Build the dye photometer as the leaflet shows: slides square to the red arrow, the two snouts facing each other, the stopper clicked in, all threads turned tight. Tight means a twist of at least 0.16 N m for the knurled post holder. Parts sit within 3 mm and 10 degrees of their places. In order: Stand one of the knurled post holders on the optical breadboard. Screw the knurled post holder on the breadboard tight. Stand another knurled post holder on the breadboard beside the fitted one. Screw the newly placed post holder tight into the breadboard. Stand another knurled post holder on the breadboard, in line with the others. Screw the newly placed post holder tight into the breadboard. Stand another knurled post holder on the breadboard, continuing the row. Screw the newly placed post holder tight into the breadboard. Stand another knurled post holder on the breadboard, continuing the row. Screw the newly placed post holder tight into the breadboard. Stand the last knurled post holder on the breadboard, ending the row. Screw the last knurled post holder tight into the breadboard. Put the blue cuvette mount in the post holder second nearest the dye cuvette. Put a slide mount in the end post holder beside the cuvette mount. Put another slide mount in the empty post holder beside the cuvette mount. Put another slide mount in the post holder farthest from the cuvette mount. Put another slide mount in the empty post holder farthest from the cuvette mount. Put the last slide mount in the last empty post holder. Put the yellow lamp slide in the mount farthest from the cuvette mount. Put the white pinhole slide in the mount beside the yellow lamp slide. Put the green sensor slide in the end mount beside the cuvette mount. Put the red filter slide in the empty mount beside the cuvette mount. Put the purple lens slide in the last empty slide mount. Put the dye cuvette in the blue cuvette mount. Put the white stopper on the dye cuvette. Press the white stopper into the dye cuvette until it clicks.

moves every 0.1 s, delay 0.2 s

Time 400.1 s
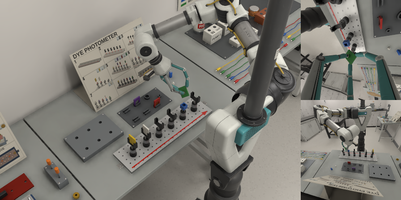C548 R537808542555583508510485598035t500478699i522511700m478510700e576717564

R523477495546521505500
R523480495546520507500
R523487495545519509500
R518504496537515508500
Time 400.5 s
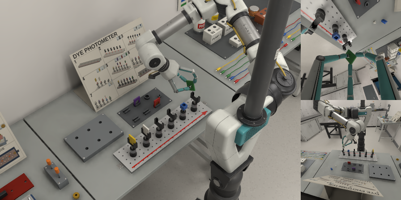C548 R544800543556575535533441574035t500478699i522511700m478510700e571705558

R513521497526510507500
R507534498515506504500
R504538498
R502529498
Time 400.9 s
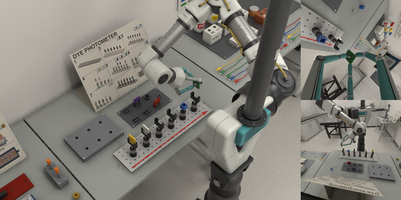C548 R549803543556565551546424546035t500478699i522511700m478510700e563705554

R501517498
hold
hold
hold
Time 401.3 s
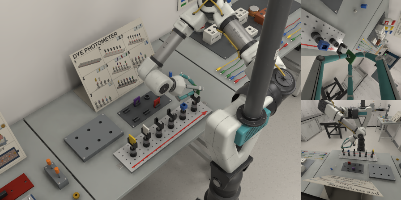C548 R550811543556564552547423543035t500478699i522511700m478510700e559710554

hold
R501497498495497504500
R502496498492494508500
R502495498492494508500
hold
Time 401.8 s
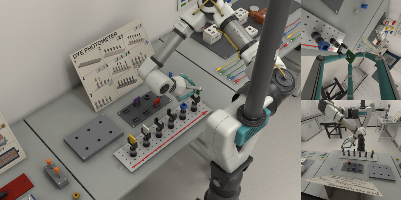C548 R549811543555566551548425546035t500478699i522511700m478510700e563709556

hold
hold
hold
hold
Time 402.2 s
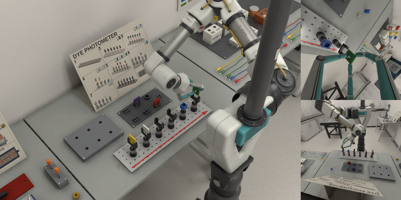C548 R550811543548572549550431552035t500478699i522511700m478510700e567707557

R499500500496500497500
R497500502493500495500e505502503
R496501504490500493500
R496501504490501492500
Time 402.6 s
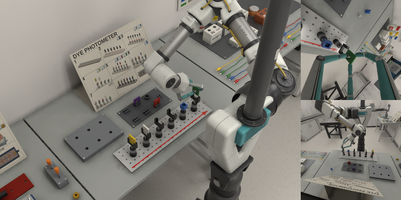C548 R549811543550573547549432554035t500478699i522511700m478510700e567708558

R498502502492501494500
R499503501
R499503500
R499503499
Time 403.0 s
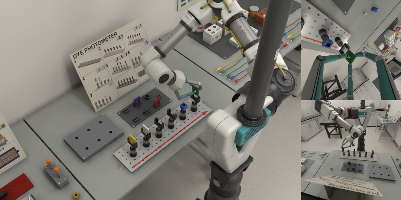C548 R549812544555573540544434560035t500478699i522511700m478510700e568710559

R498502499501499501500
R499502499502499502500
R501502497505500505500
R503502495508500507500
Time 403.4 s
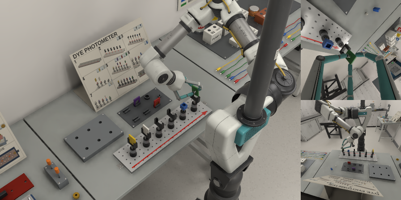C548 R548813544555573540544434560035t500478699i522511700m478510700e568710559

R505502494509500508500
R505502494508500507500
R503501495505500505500
R502500496503500503500
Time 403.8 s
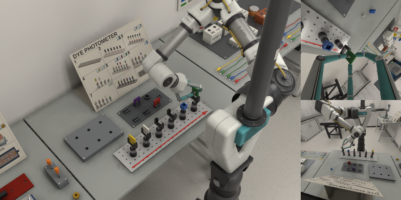C548 R549814543549574546549433555035t500478699i522511700m478510700e567709558

hold
R500499498
hold
hold
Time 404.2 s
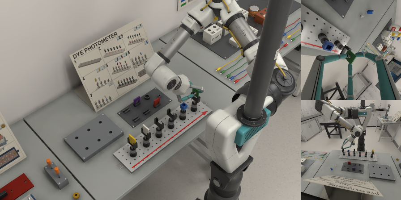C548 R550814543547574548551433553035t500478699i522511700m478510700e567709558

R500505499
R500511499
R500514499
R500512499
R500507498
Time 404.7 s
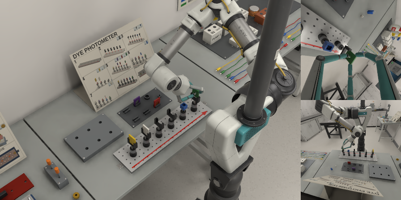C548 R549816543547574548551433553035t500478699i522511700m478510700e566711558

hold
hold
hold
Ri492499498m508499498
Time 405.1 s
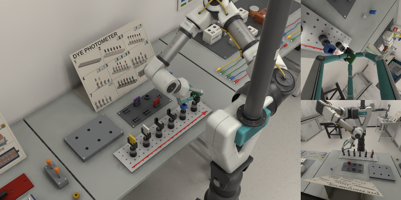C548 R549819543547574548551433553036t500478699i523511701m477510701e565712558

Ri497499500m503500500
Rt500499500i501500500m499500500
Rt500498500i501501500m499501500
Rt500497500i501501500m499501500
Rt500497500i502501500m498501500
Rt500495500i504503500m496503500
Rt500495500i503503499m497503499
Ri501502499m499503499
hold
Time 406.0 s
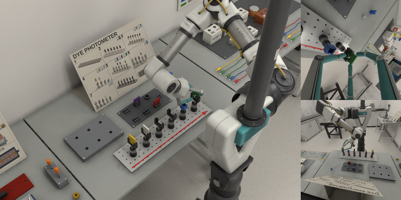C548 R549819543547574548551433553046t500472699i527514700m474513701e565712558

hold
Ri499500500
R499497499500501500500
R496486500501504503500
R491476502502508508500
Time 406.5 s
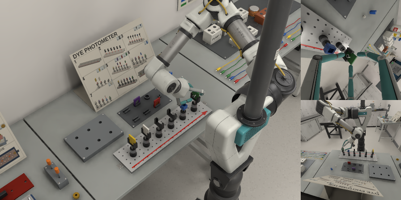C548 R549819543547574548551433553048t500470699i526515700m473515700e565712558

R481478505503518518500
R472490507504528526500e530491510
R464502511504536532500e531499512
R461508512503541533500
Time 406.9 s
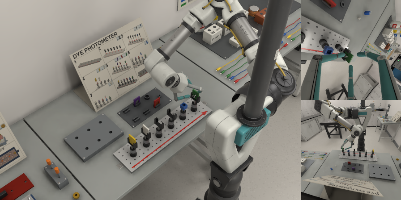C548 R544814544543580543568441542048t500470699i526515700m473515700e572708560

R460510512501543532500
R460512512499545531500
R460512513497546529500
R460513513496547527500
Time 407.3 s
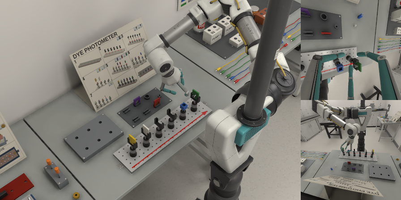C548 R531818547529592528595469503048t500470699i526515700m473515700e580711564

R460513513494548525500e524521511
R461514513492548522500e519522509
R464519511491544519500
R470523510491538515500
